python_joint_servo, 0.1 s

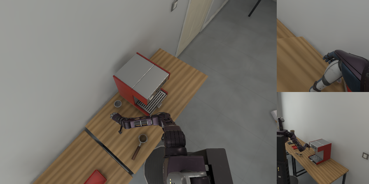R joints -4 34 -5 94 -7 -52 58, 458 -390 895, 20 -13 -97, 79 -56 24, 81, tips 13 -9 104, 18 87 105, 3 88 105, -11 87 102, -24 86 87. Torso joints 832. Base. Camera 203 -57 2134, 5 -43 -90, -100 1 -6
arm.servo_j([-0.071, 0.598, -0.084, 1.642, -0.121, -0.902, 1.005])
arm.gripper.move(0.081)
arm.move_thumb(0.013, -0.009, 0.104)
arm.move_index(0.018, 0.087, 0.105)
arm.move_middle(0.003, 0.088, 0.105)
arm.move_ring(-0.011, 0.087, 0.102)
arm.move_little(-0.024, 0.086, 0.087)
torso.move(0.832)
base.move(0.000, 0.000, 0.000)

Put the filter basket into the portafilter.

arm.servo_j([0.005, 0.613, -0.038, 1.528, -0.052, -0.975, 1.016])
